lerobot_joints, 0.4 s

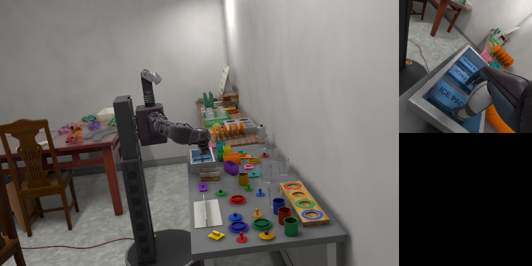R joints 89 72 -111 137 91 -42 -27, 307 -131 72, -1 -1 -100, 8 100 -1, 37, tips 12 5 104, 12 72 105, 5 36 58, -9 35 50, -18 34 45. Torso joints 622. Base. Camera 106 -2100 752, 10 96 -25, 98 -13 -11
{"j1.pos": 89.5, "j2.pos": 71.8, "j3.pos": -110.6, "j4.pos": 137.0, "j5.pos": 91.0, "j6.pos": -42.2, "j7.pos": -27.3, "grip.pos": 46, "thumb_x.pos": 12.2, "thumb_y.pos": 5.1, "thumb_z.pos": 104.5, "index_x.pos": 12.0, "index_y.pos": 72.5, "index_z.pos": 105.4, "middle_x.pos": 5.1, "middle_y.pos": 36.3, "middle_z.pos": 58.3, "ring_x.pos": -8.8, "ring_y.pos": 34.7, "ring_z.pos": 50.2, "little_x.pos": -18.4, "little_y.pos": 33.5, "little_z.pos": 45.3, "t1.pos": 622.1, "forward.pos": 0.0, "left.pos": 0.0, "turn_left.pos": 0.0}

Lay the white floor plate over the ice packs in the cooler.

{"j1.pos": 92.7, "j2.pos": 72.9, "j3.pos": -107.7, "j4.pos": 138.5, "j5.pos": 95.7, "j6.pos": -45.9, "j7.pos": -26.9, "grip.pos": 45, "thumb_x.pos": 12.2, "thumb_y.pos": 5.8, "thumb_z.pos": 104.5, "index_x.pos": 12.0, "index_y.pos": 72.4, "index_z.pos": 105.4, "middle_x.pos": 5.1, "middle_y.pos": 36.3, "middle_z.pos": 62.3, "ring_x.pos": -8.8, "ring_y.pos": 34.9, "ring_z.pos": 54.2, "little_x.pos": -18.2, "little_y.pos": 32.6, "little_z.pos": 48.1, "t1.pos": 622.1, "forward.pos": 0.0, "left.pos": 0.0, "turn_left.pos": 0.0}
